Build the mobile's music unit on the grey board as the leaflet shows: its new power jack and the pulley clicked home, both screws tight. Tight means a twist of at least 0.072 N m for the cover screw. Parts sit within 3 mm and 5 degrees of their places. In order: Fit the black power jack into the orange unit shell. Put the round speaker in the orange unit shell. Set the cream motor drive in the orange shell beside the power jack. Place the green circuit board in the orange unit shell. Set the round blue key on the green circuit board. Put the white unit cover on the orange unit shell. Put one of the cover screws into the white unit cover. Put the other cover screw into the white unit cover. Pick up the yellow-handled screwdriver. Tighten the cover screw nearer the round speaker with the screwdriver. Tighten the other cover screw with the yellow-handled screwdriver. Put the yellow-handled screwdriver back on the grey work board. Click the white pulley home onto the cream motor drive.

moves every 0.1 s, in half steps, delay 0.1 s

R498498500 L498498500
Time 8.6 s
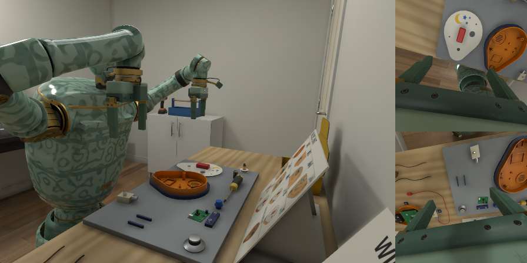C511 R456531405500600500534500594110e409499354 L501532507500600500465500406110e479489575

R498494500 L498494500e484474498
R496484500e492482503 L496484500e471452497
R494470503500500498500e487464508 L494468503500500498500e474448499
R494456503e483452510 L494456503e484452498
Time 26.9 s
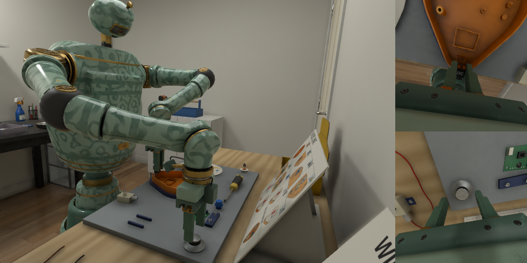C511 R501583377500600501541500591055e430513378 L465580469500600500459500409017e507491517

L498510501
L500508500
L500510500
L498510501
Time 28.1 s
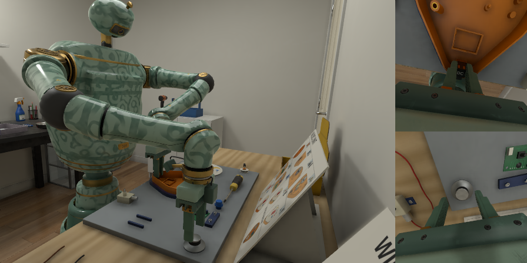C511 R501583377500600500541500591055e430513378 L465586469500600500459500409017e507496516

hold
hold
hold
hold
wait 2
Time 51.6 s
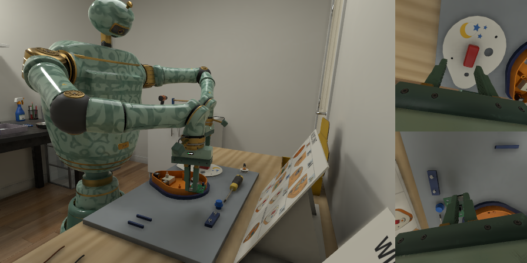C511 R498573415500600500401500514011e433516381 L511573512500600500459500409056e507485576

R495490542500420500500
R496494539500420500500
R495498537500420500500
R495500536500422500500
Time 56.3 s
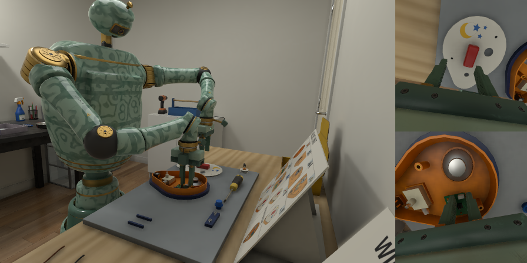C511 R494586451500600500591500460021e438538405 L511573512500600500459500409056e507485576

R525430468500526500500
R541444450500544500500
R553468438500558500526
R558486435500566500500
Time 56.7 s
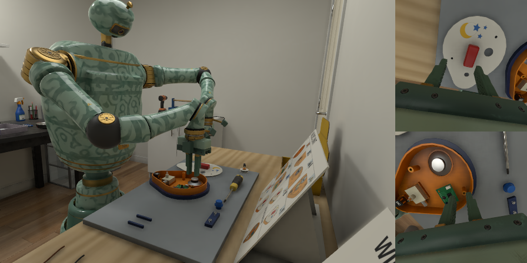C511 R500574444500600500579500439021e442530401 L511573512500600500459500409056e507485576

R556496436500568500500
R555502434499568498500
R554510435499568498500
R547526445499558498500
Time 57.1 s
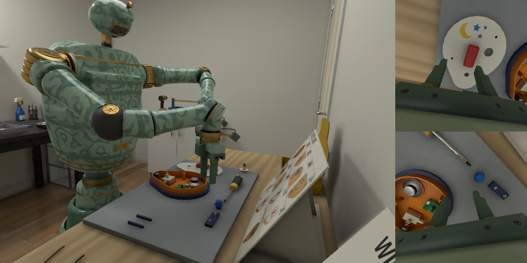C511 R513573430499600500540501408047e445524401 L511573512500600500459500409056e507485576

R537538456499546498500
R521538475499530498500
R507530490496514497500
R500518500496504497500
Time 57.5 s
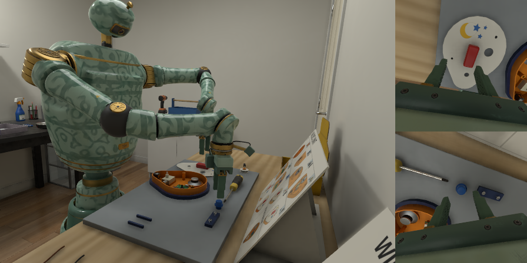C511 R519580422499600501511501401047e448523406 L511573512500600500459500409056e507485576

hold
hold
R498500501
hold
R502506499
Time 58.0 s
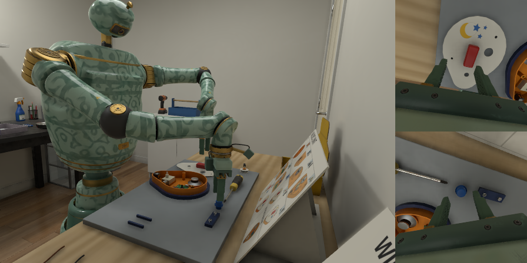C511 R519582422500600500510500401047e448524407 L511573512500600500459500409056e507485576

R504514500
R503522501
R500526500
R500520500502500499500
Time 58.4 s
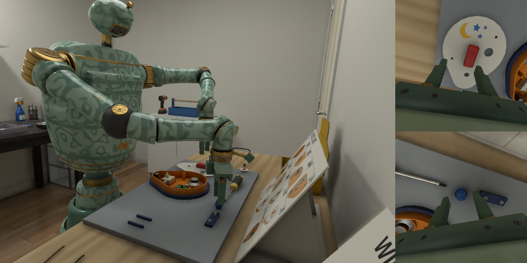C511 R520586422500600500510500401047e449524408 L511573512500600500459500409056e507485576

R500512500
R498506501
R498502501
hold
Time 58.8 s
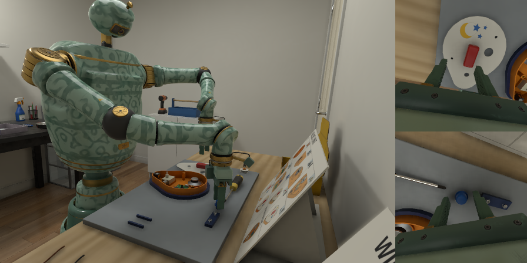C511 R520589422500600500510500401047e449525409 L511573512500600500459500409056e507485576

R500498500500500500460
R500498500500500500460
R500498500500500500462
hold
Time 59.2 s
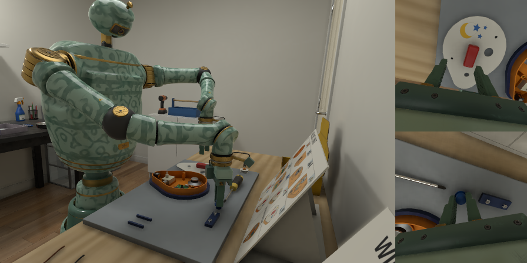C511 R520588422500600500510500401020e449525409 L511573512500600500459500409056e507485576

hold
hold
R498480501
R496458502
R487428510
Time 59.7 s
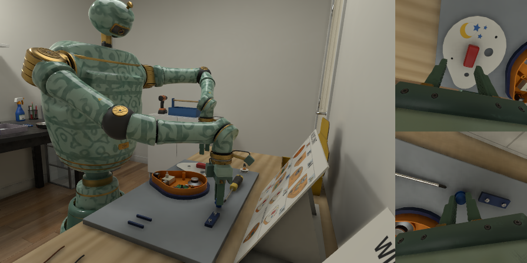C511 R520586422500600500510500401019e449525409 L511573512500600500459500409056e507485576

R470410525
R441424549
R414456571
R398486583
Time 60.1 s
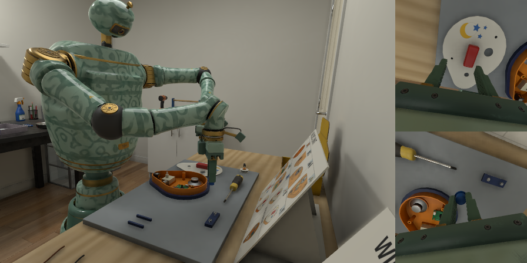C511 R514571428502600500510500401019e445523401 L511573512500600500459500409056e507485576

R396504584
R414530571
R438550551
R467550529
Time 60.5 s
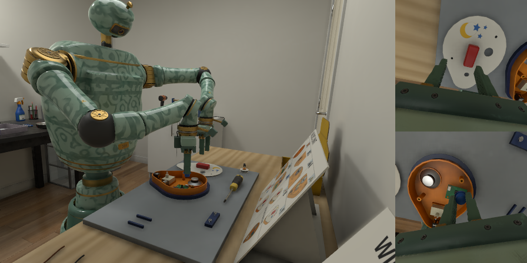C511 R492573445501600500510500401019e440527396 L511573512500600500459500409056e507485576

R487536510
R496520502
hold
hold
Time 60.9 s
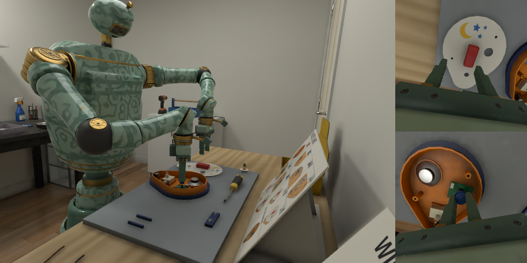C511 R489580447500600500510500401019e437533397 L511573512500600500459500409056e507485576

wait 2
R500502500
R501504502
R501508502
R498510501
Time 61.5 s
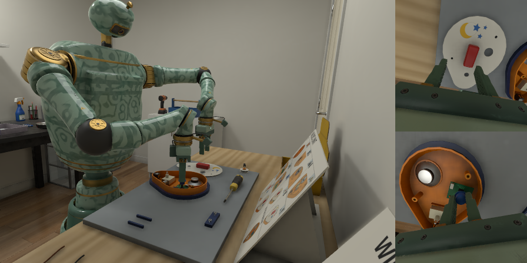C511 R489581447500600500510500401019e437533398 L511573512500600500459500409056e507485576

R498510501
R498510501
R500510500
R500508500
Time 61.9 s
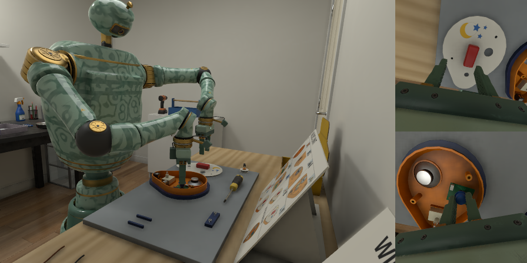C511 R489583447500600500510500401019e436534398 L511573512500600500459500409056e507485576

hold
hold
hold
R497500499500500500510 L494504492
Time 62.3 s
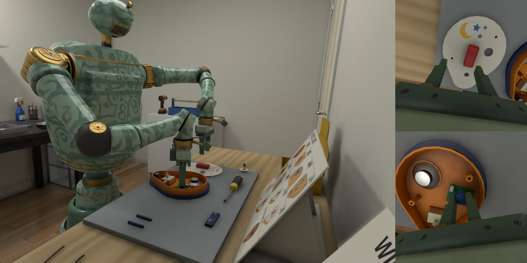C511 R490584447500600500510500401019e436535398 L511573512500600500459500409056e507485576

L490512483
R500498500 L489528476
R500496500 L488540479
R500482500 L492536488
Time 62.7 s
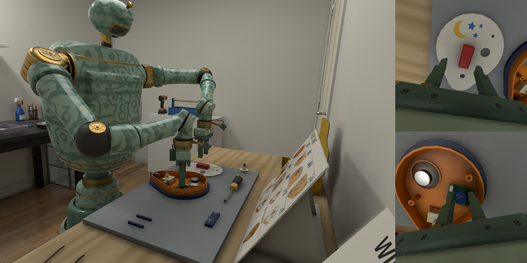C511 R489584447500600500510500401029e436535398 L509578508500600500459500409056e508486572

R502466495500502500500 L496522497
R511448473500504500500 L498510501
R525442444500508500500
R538458416500512500500
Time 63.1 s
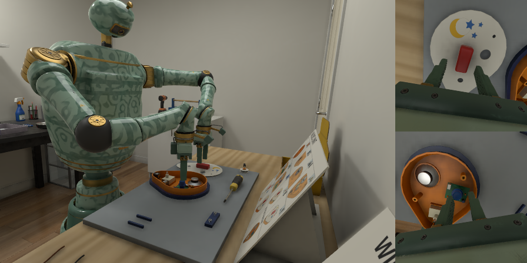C511 R491576443500600500508500400029e437531396 L508582508500600500459500409056e509490570

R546480399500516500506
R548494391500518500500
R550498390500520500500
R548502391500520500500
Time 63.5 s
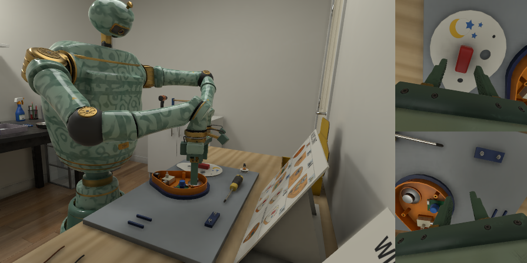C511 R501572422500600501496501400035e437525390 L508582508500600500459500409056e509490570

R547510394497518499500
R537530414497514499500
R527546441497510499500
R514546469
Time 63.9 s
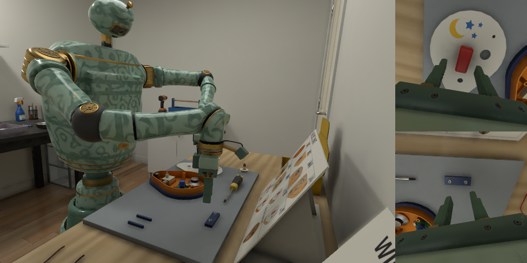C511 R510576402499600501484501401035e439523391 L508582508500600500459500409056e509490570

R505534491498502496500
R500518500
hold
R500500500
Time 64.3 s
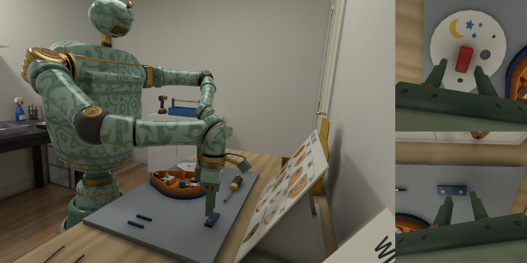C511 R512582400500600500482500402035e439525393 L508582508500600500459500409056e509490570

hold
L500500500
L498508496
L499518494500502500500
L499526494
